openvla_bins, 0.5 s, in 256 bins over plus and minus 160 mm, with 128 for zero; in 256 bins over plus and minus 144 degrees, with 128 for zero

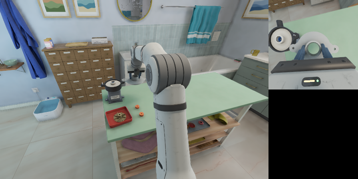R 4 -91 822, -7 50 86, 99 -8 13, 52. Camera 1419, 0 -83 -55

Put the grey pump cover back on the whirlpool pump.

36 110 136 128 122 124 108
